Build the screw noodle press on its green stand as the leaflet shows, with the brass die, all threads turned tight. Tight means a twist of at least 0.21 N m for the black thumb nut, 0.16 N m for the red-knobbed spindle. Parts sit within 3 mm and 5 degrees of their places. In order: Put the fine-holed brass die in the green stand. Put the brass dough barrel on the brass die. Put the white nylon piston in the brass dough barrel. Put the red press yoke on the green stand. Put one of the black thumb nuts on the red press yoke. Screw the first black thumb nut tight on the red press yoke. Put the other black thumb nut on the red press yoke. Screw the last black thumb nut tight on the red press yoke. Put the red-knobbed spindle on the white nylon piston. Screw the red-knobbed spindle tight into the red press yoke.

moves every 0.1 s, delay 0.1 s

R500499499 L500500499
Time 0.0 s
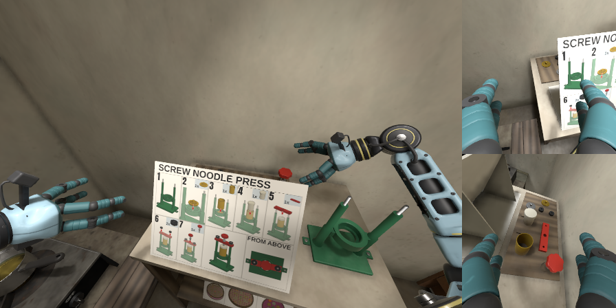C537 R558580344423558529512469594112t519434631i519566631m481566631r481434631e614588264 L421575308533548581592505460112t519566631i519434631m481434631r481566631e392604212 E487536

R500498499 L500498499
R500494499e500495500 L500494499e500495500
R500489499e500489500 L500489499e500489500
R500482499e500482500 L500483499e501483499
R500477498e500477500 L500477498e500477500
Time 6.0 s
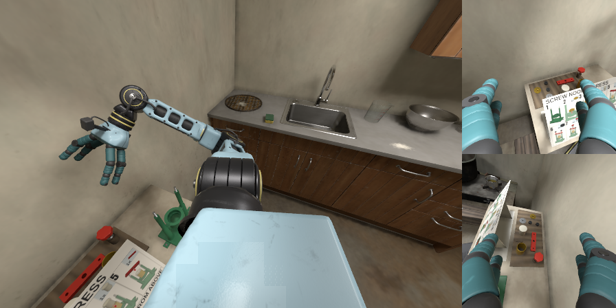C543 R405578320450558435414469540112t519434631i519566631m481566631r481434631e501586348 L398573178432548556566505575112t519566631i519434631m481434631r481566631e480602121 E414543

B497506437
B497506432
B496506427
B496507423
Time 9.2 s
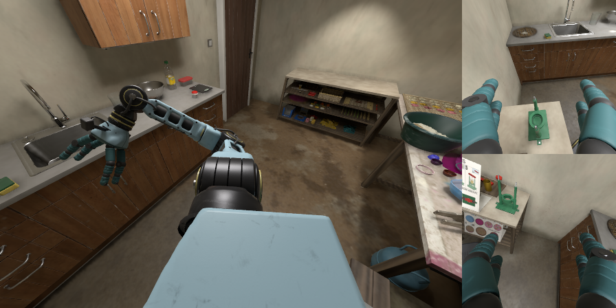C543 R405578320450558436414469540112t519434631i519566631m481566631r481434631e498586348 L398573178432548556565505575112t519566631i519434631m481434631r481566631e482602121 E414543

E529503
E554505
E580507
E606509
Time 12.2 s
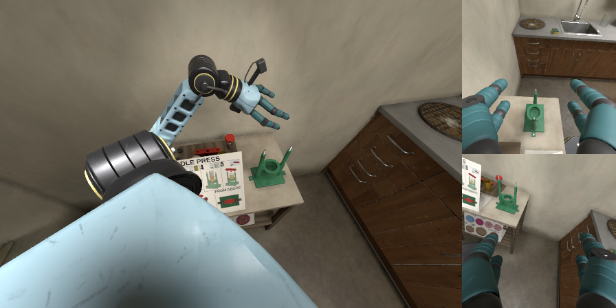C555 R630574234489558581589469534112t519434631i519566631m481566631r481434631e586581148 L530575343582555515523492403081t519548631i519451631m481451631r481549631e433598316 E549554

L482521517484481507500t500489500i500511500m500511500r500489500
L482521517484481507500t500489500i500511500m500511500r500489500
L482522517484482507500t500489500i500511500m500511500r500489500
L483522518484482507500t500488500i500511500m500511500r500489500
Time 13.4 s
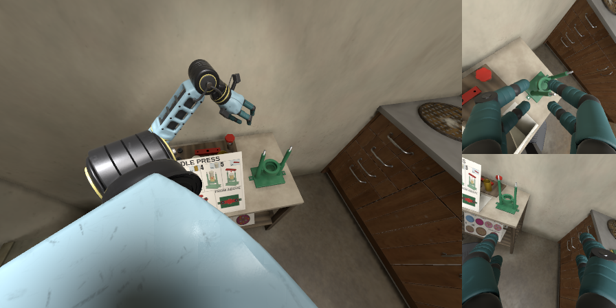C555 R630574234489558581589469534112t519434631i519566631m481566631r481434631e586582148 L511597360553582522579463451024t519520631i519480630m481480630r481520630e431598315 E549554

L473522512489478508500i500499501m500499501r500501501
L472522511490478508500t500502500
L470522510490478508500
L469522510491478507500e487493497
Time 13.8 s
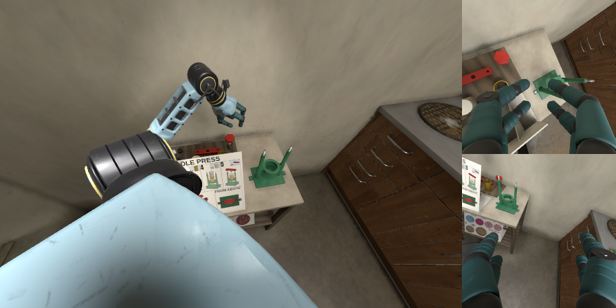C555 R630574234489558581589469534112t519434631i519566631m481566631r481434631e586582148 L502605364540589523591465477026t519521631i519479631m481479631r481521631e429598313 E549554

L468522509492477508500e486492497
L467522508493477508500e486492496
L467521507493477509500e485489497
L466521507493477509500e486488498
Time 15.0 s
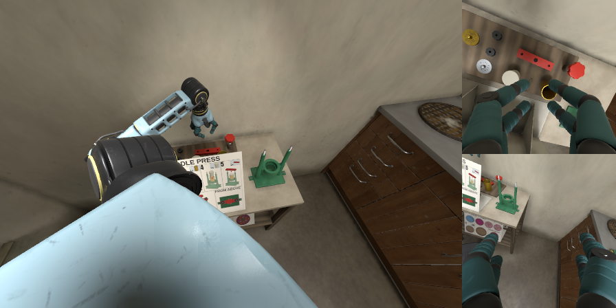C555 R630574234489558581589469534112t519434631i519566631m481566631r481434631e586581148 L468626372496598518584494554026t519521631i519479631m481479631r481521631e416588310 E549554

L460520502501477510500e490488497
L459519502502477510500e490489496
L458518501503477511500e489487497
L458518500503477511500e491488498
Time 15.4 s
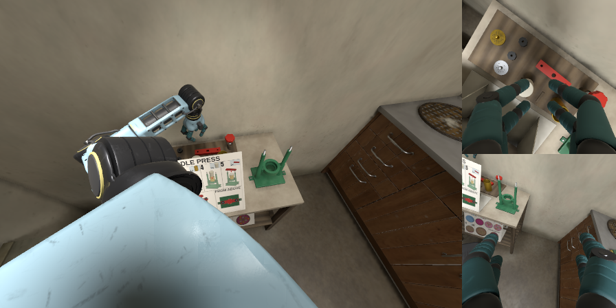C555 R630574234489558581589469534112t519434631i519566631m481566631r481434631e586581148 L455633373480597516567501574026t519521631i519479631m481479631r481521631e413584308 E549554

L458518500504478512500
L458517500505478512500
L458517499505478512500e497497497
L458517499505478512500e496492501
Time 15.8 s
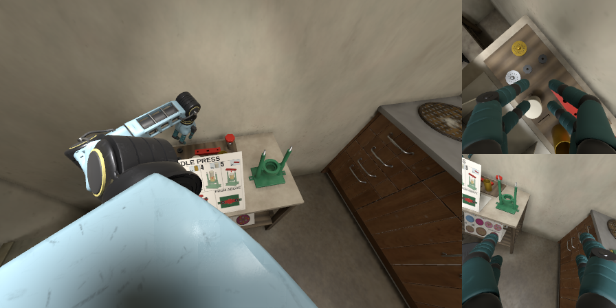C555 R631574234489558581589469534112t519434631i519566631m481566631r481434631e586581148 L441639373464592514545505589026t519521631i519479631m481479631r481521631e411582307 E549554

L458517499505478512500e496491503
L457517499505478512500
L457517499505478511500e500497504
L458517499505479511500e501493508
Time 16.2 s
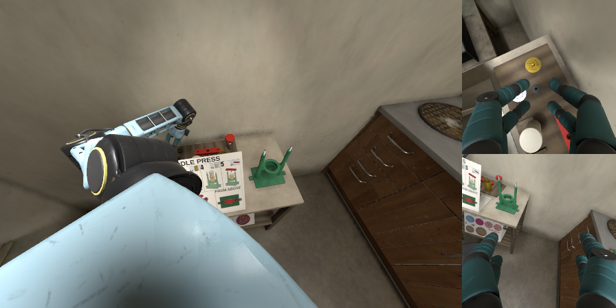C555 R631574234489558581589469534112t519434631i519566631m481566631r481434631e586581148 L427644373450586507521504598026t519521631i519479631m481479631r481521631e410580308 E549554

L463514500505481510500e502493509
L470511500504485509500e503496508
L480507499503490506500e502499505
hold
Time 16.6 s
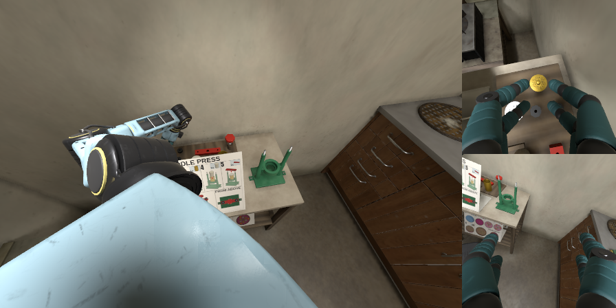C555 R631574234489558581589469534112t519434631i519566631m481566631r481434631e586581147 L416649373441580501502501600026t519521631i519479631m481479631r481521631e411579311 E549554

hold
hold
hold
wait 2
L496509499499498503500e504496509
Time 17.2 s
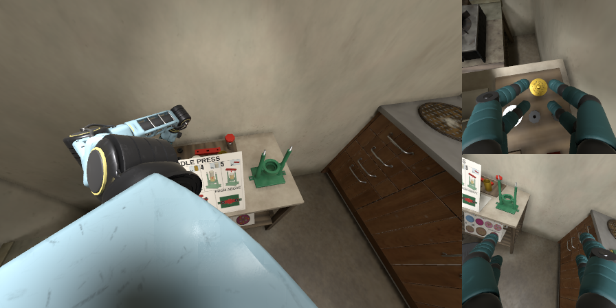C555 R631574234489558581589469534112t519434631i519566631m481566631r481434631e586581148 L415649373440580501501500600026t519521631i519479631m481479631r481521631e411579311 E549554

L492520499499496507500e510494520
L486531499499494512500e519497529
L481537500499492516500e527510527
L479539501499492517500e534525520
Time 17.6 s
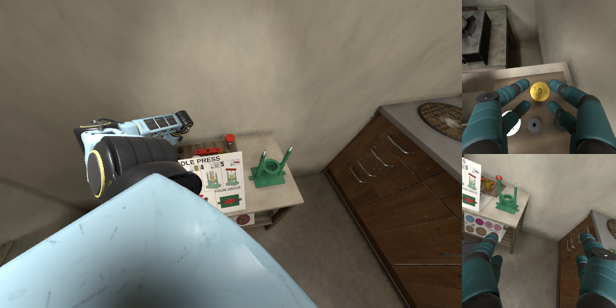C555 R631574234489558581589469534112t519434631i519566631m481566631r481434631e586581148 L411658373431572495495501600026t519521631i519479631m481479631r481521631e416578319 E549554

L481538501500492516500e538531514
L486534500500495511500e535528510
L489529499500497507500e529520508
L492526498e522514506
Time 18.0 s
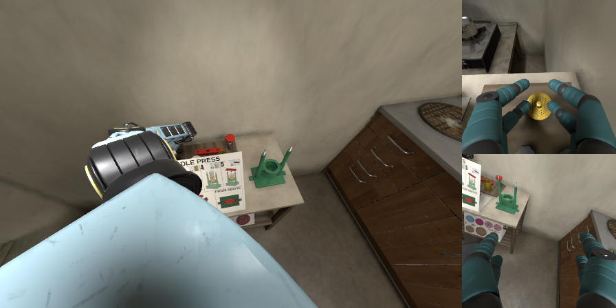C555 R630574234489558581589469534112t519434631i519566631m481566631r481434631e586581147 L405669373422561489486501599026t519521631i519479631m481479631r481521631e428588323 E549554

L493523498e518511504
L495516498e511507502
Le506503501
L499503499
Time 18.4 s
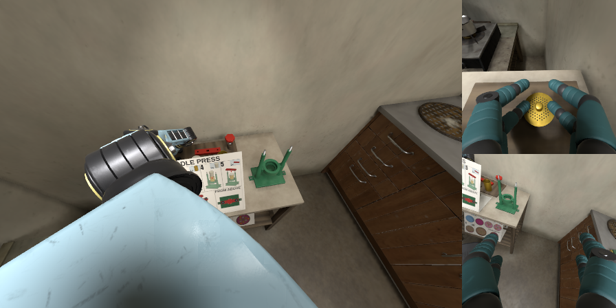C555 R630574234489558581589469534112t519434631i519566631m481566631r481434631e586581147 L403675373421560489486501599026t519521631i519479631m481479631r481521631e433591324 E549554

hold
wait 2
Lt500495500i500506500m500506500r500494500
hold
Lt500495500i500506500m500506500r500494500
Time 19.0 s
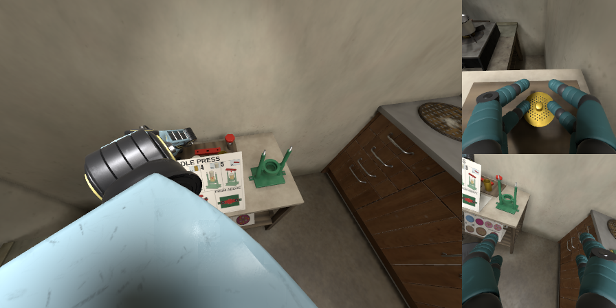C555 R630574234489558581589469534112t519434631i519566631m481566631r481434631e586581147 L403675373421560489486501599021t519518631i519481631m481481631r481519631e433591324 E549554

Lt500495500i500506500m500506500r500494500
Lt500495500i500506500m500506500r500494500
Lt500495500i500506500m500506500r500494500
Lt500495500i500506499m500501499r500499499
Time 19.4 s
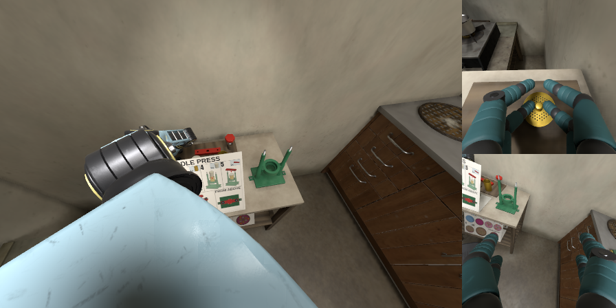C555 R630574234489558581589469534112t519434631i519566631m481566631r481434631e586581147 L403675373421560489486501599008t519512631i519488631m481487632r481513632e433591324 E549554

Lt500495500i500506500r500500499
Lt500495500i500505500
Lt500499500i500501500m500503499r500497499
Lt500497498i500506497m500509497r500490497
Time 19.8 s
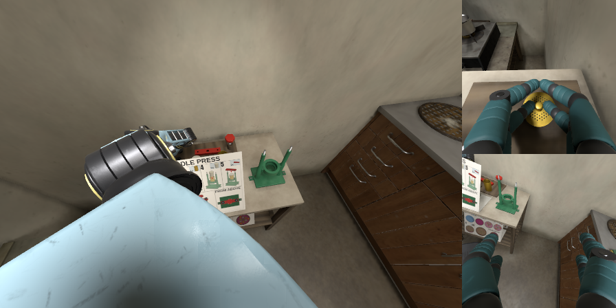C555 R630574234489558581589469534112t519434631i519566631m481566631r481434631e586581147 L403675373421560489486501599000t519507631i519494631m481488631r481513631e433591324 E549554

Lt500498498i500504497m500507498r500492498
Lt500493496i500512494m500514494r500485494
Lt500498499i500503498m500506498r500494498
hold
Lt500499500
L499498499
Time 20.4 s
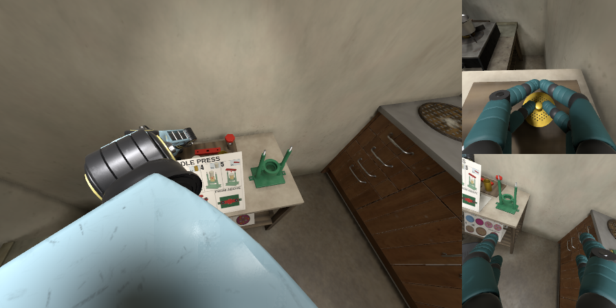C555 R630574234489558581589469534112t519434631i519566631m481566631r481434631e586581147 L403675373421560489486501599000t519507630i519494630m481488631r481513632e433591324 E549554

L500491499
L500483499
L499477499
L499477499501500500500
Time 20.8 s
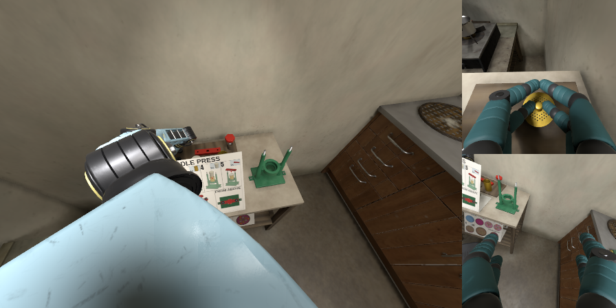C555 R630574234489558581589469534112t519434631i519566631m481566631r481434631e586581147 L404672372421560489487500599000t519507631i519494630m481488631r481513632e429587324 E549554

L499483499
hold
L500496500500500500500
hold
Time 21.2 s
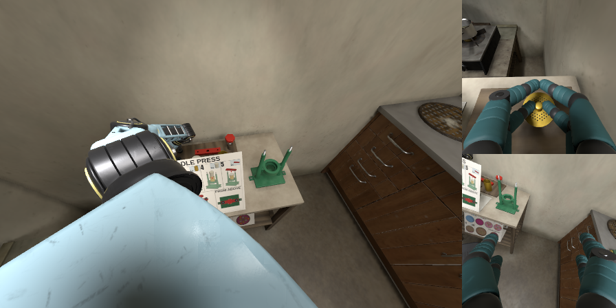C555 R630574234489558581589469534112t519434631i519566631m481566631r481434631e586581147 L403667373421560490487500599000t519507631i519494630m481488631r481513632e426584325 E549554

hold
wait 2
L499499498
hold
hold
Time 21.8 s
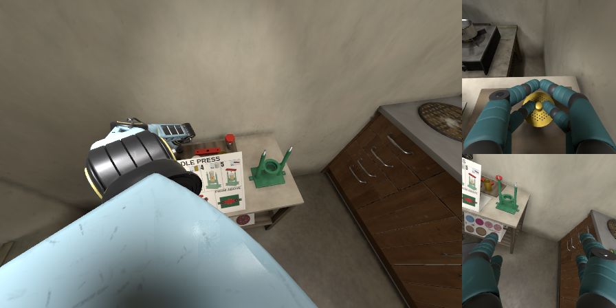C555 R630574234489558581589469534112t519434631i519566631m481566631r481434631e586581147 L403667372421560490487500599000t519507631i519494630m481488631r481513632e426584324 E549554

hold
L508491500500503500500
L518482502500506500500
L532470504500510500500
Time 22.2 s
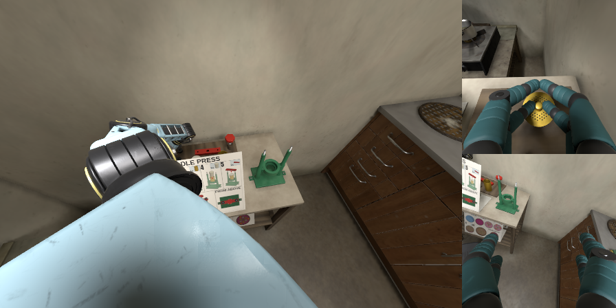C555 R630574234489558581589469534112t519434631i519566631m481566631r481434631e586581147 L406665373421560492490500599000t519507631i519494630m481488631r481513632e425582325 E549554

L542463505500513500500
L550458505500516500500
L554457504499518500500
L558459504499519500500
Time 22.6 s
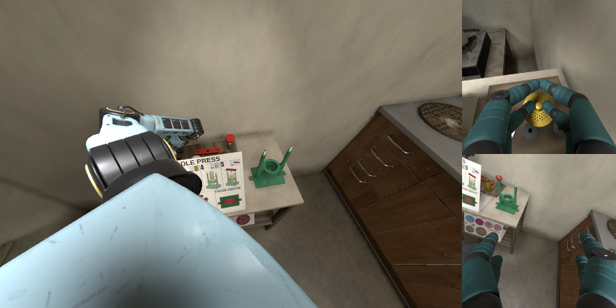C555 R630574234489558581589469534112t519434631i519566631m481566631r481434631e586581147 L421653375421561505507500600000t519507631i519494630m481488631r481513632e423573328 E549554

L560461504500520500500
L562465504500521500500
L564468503500523500500e511504507
L565472502500524501500e515506509
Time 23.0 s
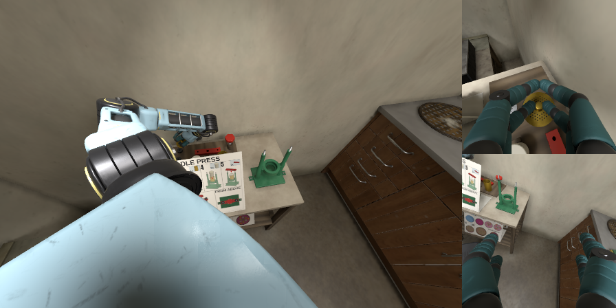C555 R630574234489558581589469534112t519434631i519566631m481566631r481434631e586581147 L441642377424561524530500595000t519507631i519494630m481488631r481513632e424571330 E549554

L566474502500524501500e518505511
L566475502500525500500e521505512
L566476502500525500500e523504513
L567476501500525500500e525503513
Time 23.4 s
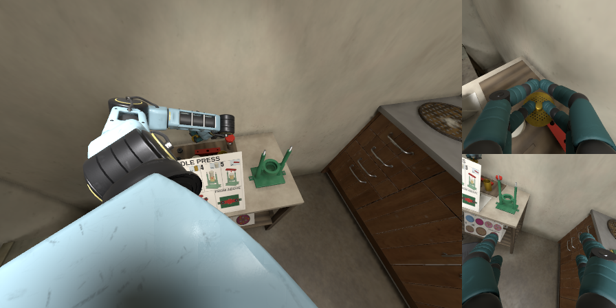C555 R630574234489558581589469534112t519434631i519566631m481566631r481434631e586581147 L462633378433560543555500584000t519507631i519494630m481488631r481513632e431572334 E549554

L567476501500525500500e528501514
L567476500500525499500e530499514
L567476498501524499500e531496515
L567477494501524499500e533494515
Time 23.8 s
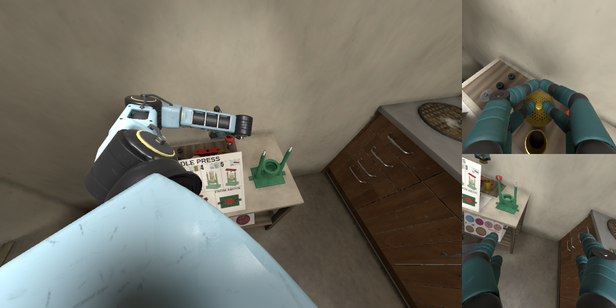C555 R630574234489558581589469534112t519434631i519566631m481566631r481434631e586582147 L484626378447560560575500566000t519507631i519494630m481488631r481513632e440573338 E549554

L567478490501523500500e536492515
L566479486500522500500e538492513
L565480483500521500500e541489512
L564481478500520499500e544485511
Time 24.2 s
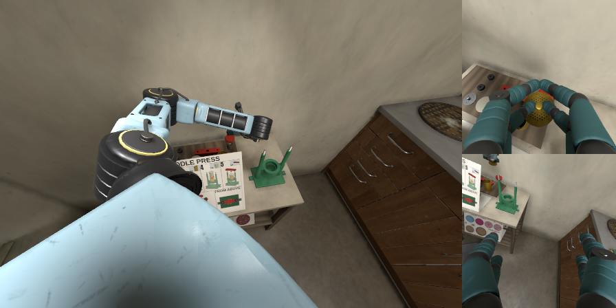C555 R630574234489558581589469534112t519434631i519566631m481566631r481434631e586582147 L507620375464560571589500545000t519507631i519494630m481488631r481513632e452570343 E549554

L563482475500519499500e547483509
L562483472500518500500e550479507
L561484470500517500500e552476504
L559486466500516500500e555473500
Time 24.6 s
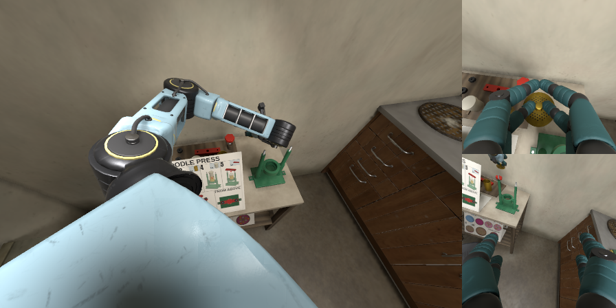C555 R630574234489558581589469534112t519434631i519566631m481566631r481434631e585582147 L528614366479560577597500525000t519507631i519494630m481488631r481513632e468564345 E549554

L555490461500513499500e557473495
L547496453499509499500e559476489
L537504445e560480483
L527516442499500500500e561483477
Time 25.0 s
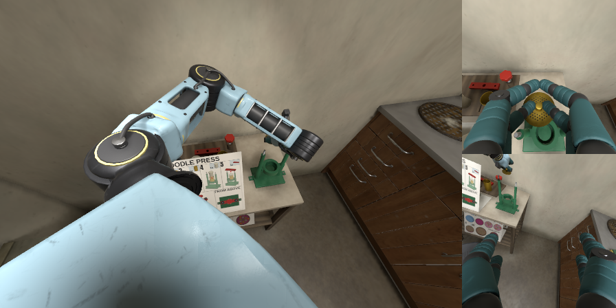C555 R630574234489558581589469534112t519434631i519566631m481566631r481434631e585582147 L545613352489560579599500514000t519507631i519494630m481488631r481513632e487556343 E549554

L519527445500497500500e559489472
L511540459e549499472
L505551476e535511476
L500558492
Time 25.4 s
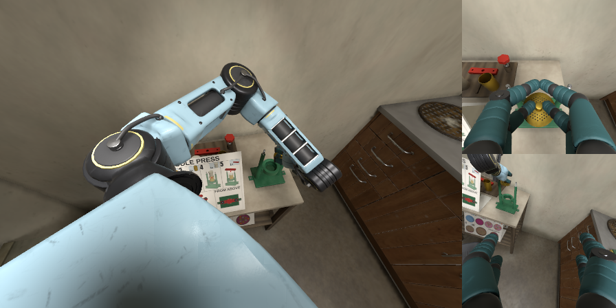C555 R630574234489558581589470534112t519434631i519566631m481566631r481434631e585582148 L550624337487559579599500516000t519507631i519494630m481488631r481513632e503555334 E549554

L497560502
L496553510
L495544515499500499500
L495533519e493521500
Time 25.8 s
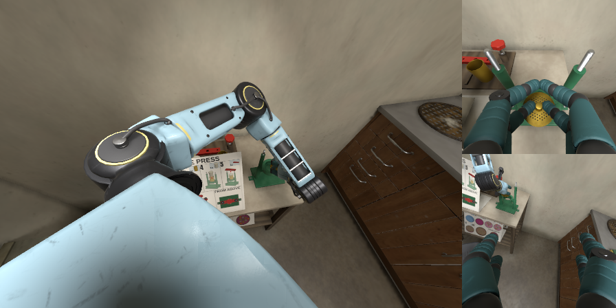C555 R630574234489558581589469534112t519434631i519566631m481566631r481434631e585582147 L550642339486560579599500517000t519507631i519494630m481488631r481513632e507564330 E549554

L495524520
L496514515
hold
L497502503
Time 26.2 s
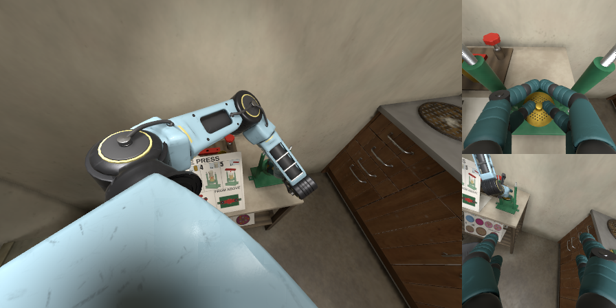C555 R630574234489558581589470534112t519434631i519566631m481566631r481434631e585582147 L549649344486560579599500517000t519507631i519494630m481488631r481513632e505568330 E549554

hold
hold
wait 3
L498499501
hold
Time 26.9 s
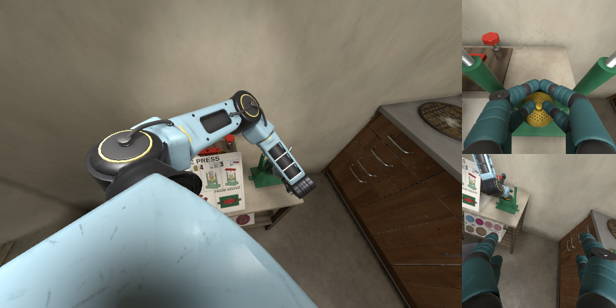C555 R630574234489558581589469534112t519434631i519566631m481566631r481434631e585582148 L549649344487560579599500517000t519507631i519494630m481488631r481513632e504568331 E549554

hold
hold
L498501504
L497503508
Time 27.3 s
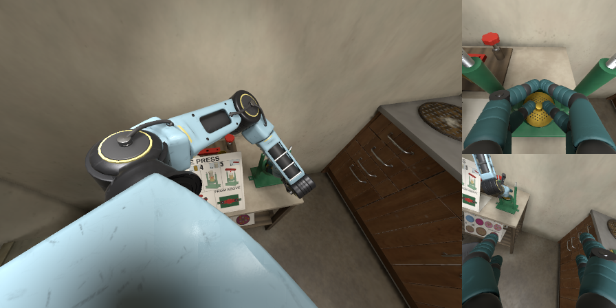C555 R630574234489558581589469534112t519434631i519566631m481566631r481434631e585582148 L549649345487560579599500517000t519507631i519494630m481488631r481513632e504568331 E549554

L497504510
L497504509
L498503505
L498503502
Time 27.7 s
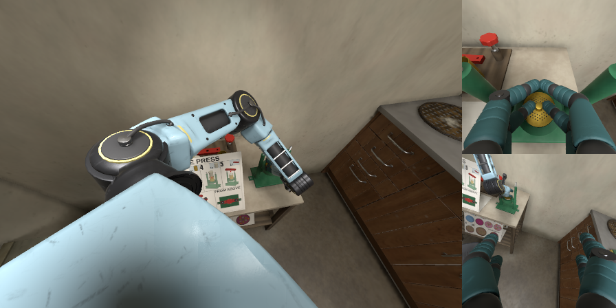C555 R630574234489558581589469534112t519434631i519566631m481566631r481434631e585582147 L548650348486560579599500517000t519507631i519494630m481488631r481513632e503568331 E549554

L498505500
L499507500
L499507500
L499507500
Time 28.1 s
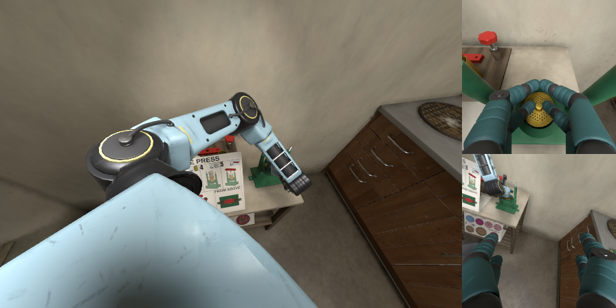C555 R630574234489558581589469534112t519434631i519566631m481566631r481434631e585582148 L548652348486560579599500517000t519507631i519494630m481488631r481513632e504569331 E549554

L498507500
L498507500
L498507500
L498506500
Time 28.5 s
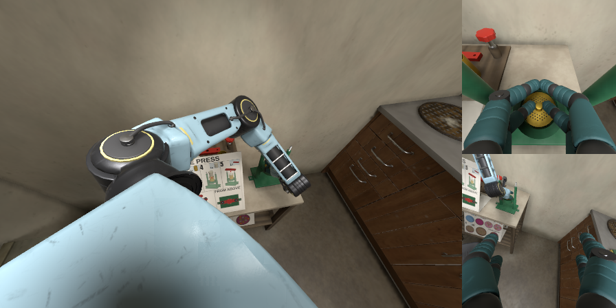C555 R630574234489558581589469534112t519434631i519566631m481566631r481434631e585582148 L548655348487560579599500517000t519507631i519494630m481488631r481513632e504571330 E549554

hold
hold
L499500499
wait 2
L499500500
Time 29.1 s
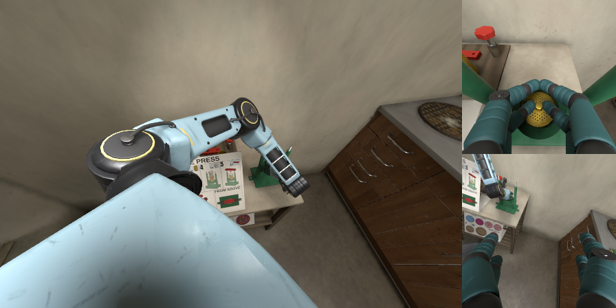C555 R630574234489558581589469534112t519434631i519566631m481566631r481434631e585582148 L548656348487560579599500517000t519507631i519494630m481488631r481513632e504572329 E549554

hold
Lm500495500r500505500
Lm500496499r500504499
Lm500496499r500504499
Lm500496500r500504500
Lm500498500r500502500
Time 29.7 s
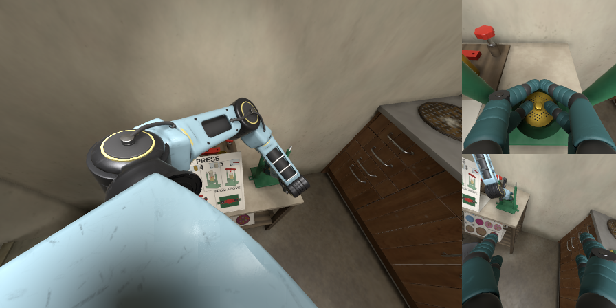C555 R630574234489558581589469534112t519434631i519566631m481566631r481434631e585582148 L548656348487560579599500517000t519507631i519494630m481483631r481517631e504572329 E549554

hold
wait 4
L499492496
L500485492
L501478487
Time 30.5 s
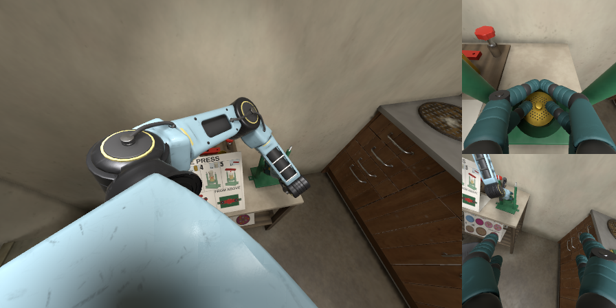C555 R630574234489558581589469534112t519434631i519566631m481566631r481434631e585582148 L548654347487560579599500517000t519507631i519494630m481482631r481518631e504571330 E549554

L502475484
L503473479
L503472475
L502475475
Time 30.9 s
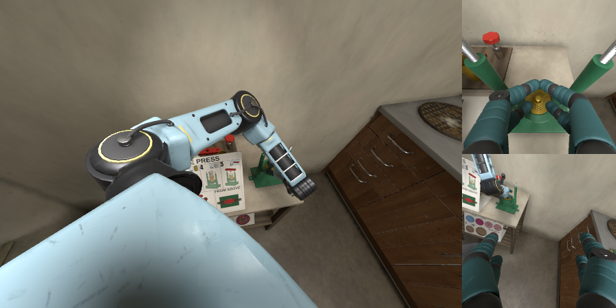C555 R630574234489558581589469534112t519434631i519566631m481566631r481434631e585582148 L549646341487560579599500517000t519507631i519494630m481482631r481518631e505567331 E549554

L502479480
L501487487
hold
hold
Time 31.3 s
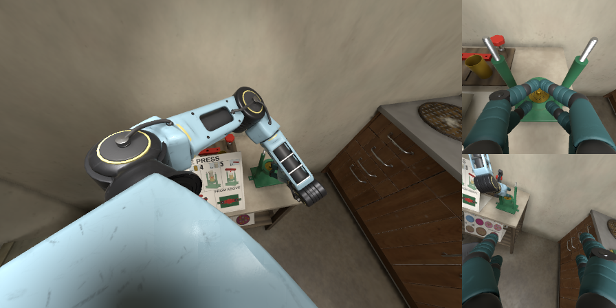C555 R630574234489558581589469534112t519434631i519566631m481566631r481434631e585582148 L550641335487560579599500517000t519507631i519494630m481482631r481518631e506565330 E549554

hold
hold
L498493500496498499500t500516501i500482501m500494501r500506500
L498484501492496498500t500524501i500471501m500482501r500518500
L498474502487494496500t500527500i500470501m500481500r500519500
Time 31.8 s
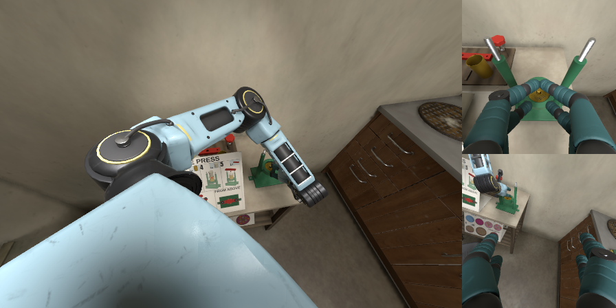C555 R630574234489558581589469534112t519434631i519566631m481566631r481434631e585582148 L550640335486562577598500518013t519515631i519487631m481479631r481521631e505563331 E549554

L497466502483492495500
L497461503481491494500t500509499i500491499
L496459503480490493500
L496458503479489493500t500501500
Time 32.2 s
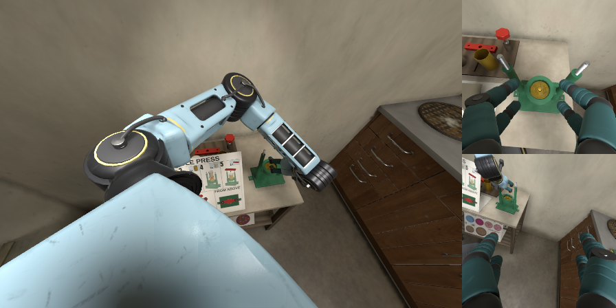C555 R630574234489557581589469534112t519434631i519566631m481566631r481434631e585582148 L550629335484576563596498526058t519537631i519463631m481463631r481537631e497556338 E549554

L495458505479488493500
L492462509479487493500
L486468516481486493500
L477477526483484492500
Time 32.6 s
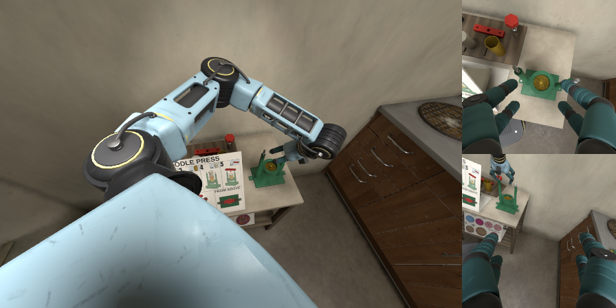C555 R630574234489557581589469534112t519434631i519566631m481566631r481434631e585582148 L548617337484589542592498539060t519538631i519462631m481462631r481538631e486551343 E549554

L468486535485483491500
L461493542487481491500
L457498546488480491500
L455501547489479492500
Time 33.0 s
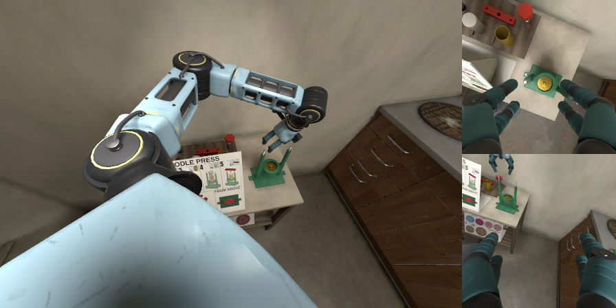C555 R630574234489557581589469534112t519434631i519566631m481566631r481434631e585582147 L539612347487597523582498557060t519538631i519462631m481462631r481538631e468551347 E549554

L453505546490479492500
L450512541491479492500e448501495
L445521535492480493500
L443530525494482494500
